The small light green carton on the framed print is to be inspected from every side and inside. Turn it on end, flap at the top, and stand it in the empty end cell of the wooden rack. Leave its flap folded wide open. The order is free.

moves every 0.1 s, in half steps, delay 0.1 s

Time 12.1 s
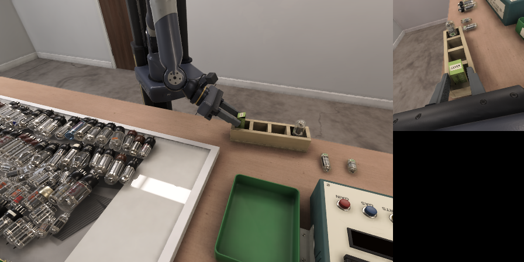C539 R528601387583551478474500403035e470496438

R501476503505500519500
R501468503506500526500
R502466501509500532500
R503468499510500534465
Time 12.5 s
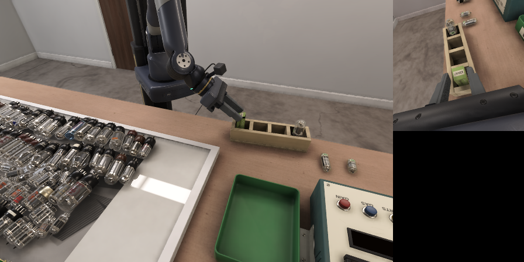C539 R529596387574564481474501403035e470490445

R503470497509500536500
R503476497509500536500
R505482498509500536500
R505486498509500536500
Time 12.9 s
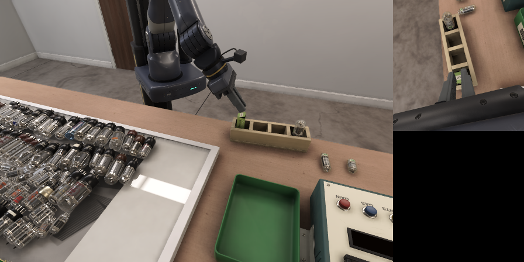C539 R530590387555582486475501403008e472486454

R506490496509502536500
R506496496509502536500
R508500497509500536500
R507500499509500536500
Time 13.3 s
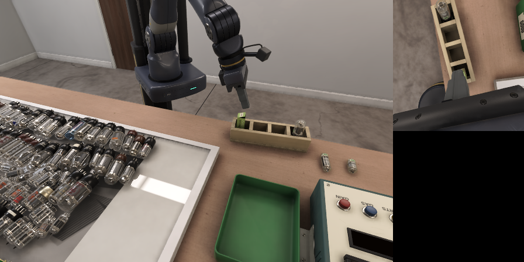C539 R532588386531595492474501403000e478487454

R507498499509502536500
R508498497510502534500
R508500497510500534500
R505498498509500536500
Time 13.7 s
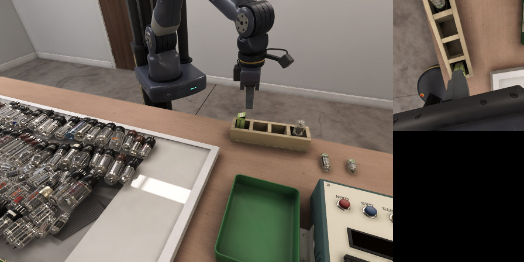C539 R534589385505600499474501404000e486492450

R505498498509500536500
R507498499510500534500
R504498500510500534500
R504498502510500534500
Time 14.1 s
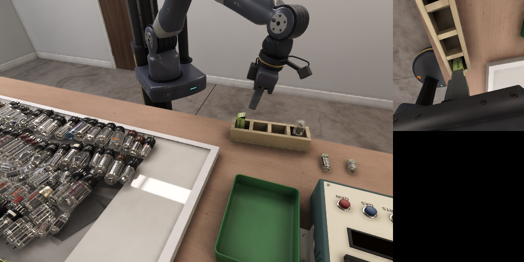C539 R536588385478597507474501403000e496501444

R502500501508500533500
R500500500508500529500
R499498502506500522500
R499498502504500512500
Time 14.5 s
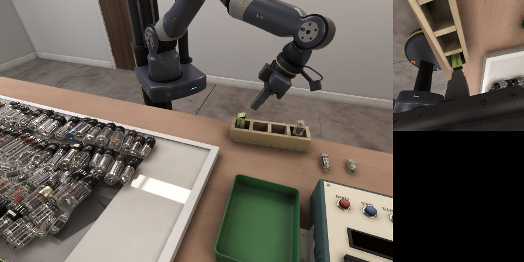C539 R536589385456589512474500403000e506513439

R497498501501500507500
hold
hold
hold
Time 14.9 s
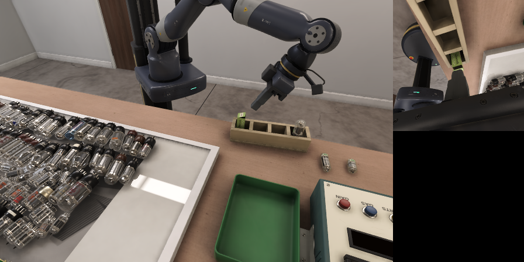C539 R537589385451586513474500403000e509516438

hold
hold
R496498498
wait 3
R500510504
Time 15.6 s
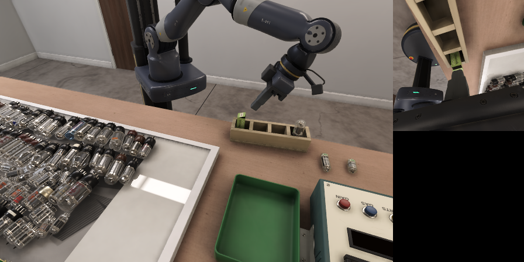C539 R536588385452586513474500403000e508516437

R503520510
R501528507
R498532504
R497530501
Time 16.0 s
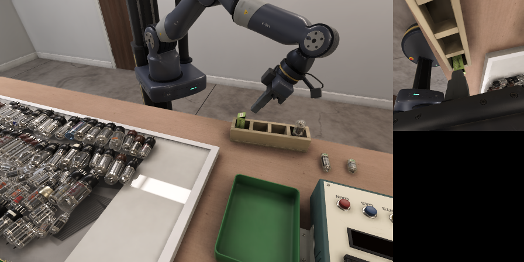C539 R537592386452586513474500403000e509517437

R495522502
R490514503
R488506504
R488498504
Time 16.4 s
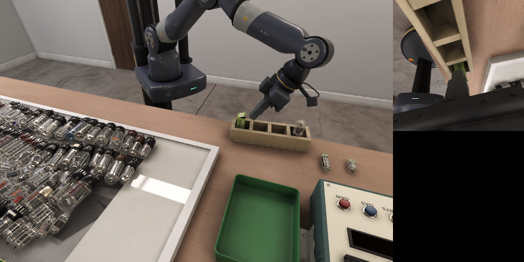C539 R536598386451586513474500403000e510518437

R485494505
R486490503
R488486504
R490484504
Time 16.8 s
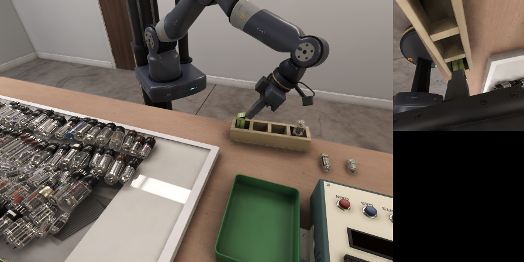C539 R534597386452587513474500403000e508516437

R490484504
R486486503500498500500
R483488504
R481492505
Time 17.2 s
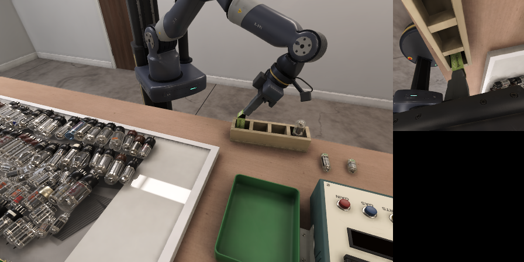C539 R532594387452587513474500403000e506513438

R480496507
R481496505
R480498507
R480500507
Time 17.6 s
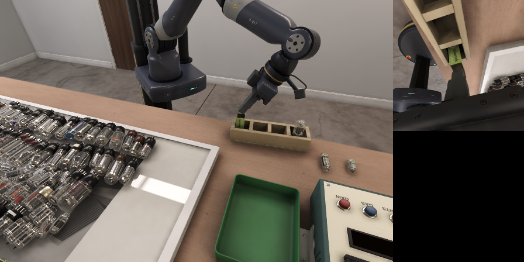C539 R528593388452587513475500403000e504510440

R482502506
R483502504
R485504505
R490502503
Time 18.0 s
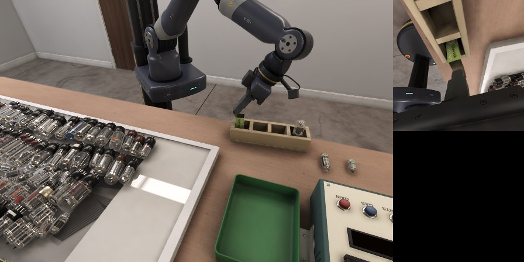C539 R524594389452587513475500403000e502508440

hold
R497498501
hold
hold
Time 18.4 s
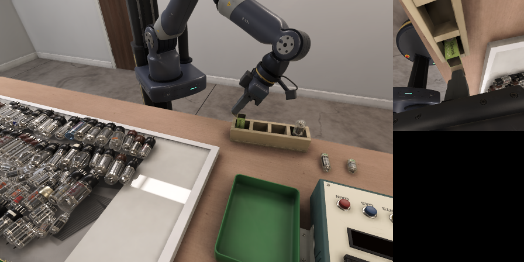C539 R523594389452587513475500403000e502507441

R497488501
R499476502501500498540
R500464500500500496540
R504456500499500493540
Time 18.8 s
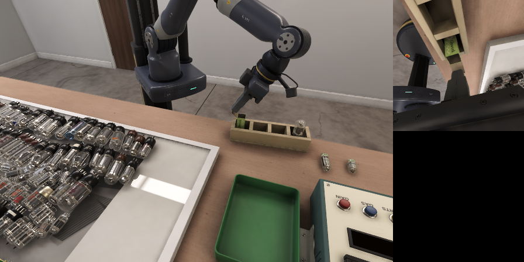C539 R523592389452587513475501403003e501506441

R514450497497500490540
R526448495496500490540
R533454492496500490540
R534458490497500490540
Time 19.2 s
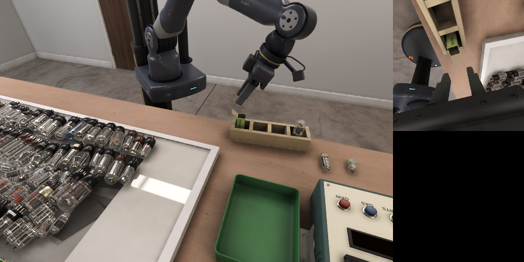C539 R527582388458590511475500403039e499503444

R534460490498500488540
R533462492497500490540
R526470495497500492540
R519480497499500493535
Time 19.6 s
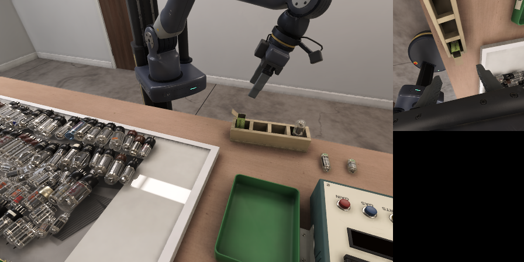C539 R535573386465593509475500403075e500504444

R509486499
hold
hold
hold
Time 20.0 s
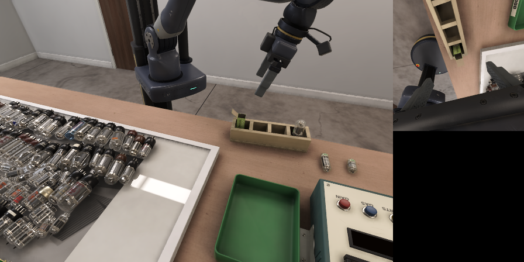C539 R538570385467594509475500403110e501504444

hold
hold
hold
hold
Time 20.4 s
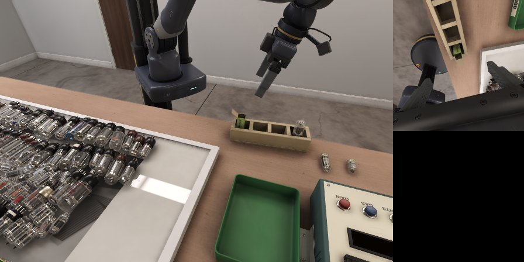C539 R538571386467594509475500403110e501504444

hold
hold
hold
hold
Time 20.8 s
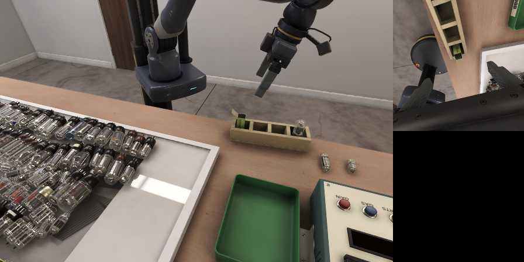C539 R538571386467594509475500403110e501504444

done
